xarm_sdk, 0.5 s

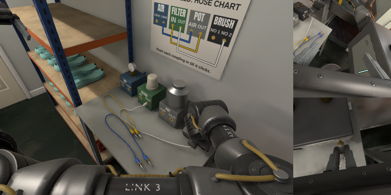R 513 -536 58, 39 -14 -91, -34 -94 0, 14. L 319 76 463, -24 -83 -50, -96 13 24, 110. Camera 82 -489 631, 69 31 -66, 43 -90 2
right.set_servo_cartesian([513.3, -536.2, 58.4, -180.0, -24.3, -20.1])
right.set_gripper_position(107)
left.set_servo_cartesian([318.6, 76.1, 462.9, 154.0, -56.5, -75.8])
left.set_gripper_position(850)

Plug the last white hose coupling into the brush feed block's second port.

right.set_servo_cartesian([522.3, -538.8, 58.1, -180.2, -25.4, -20.3])
right.set_gripper_position(0)
left.set_servo_cartesian([320.9, 75.4, 462.4, 153.9, -56.4, -75.6])
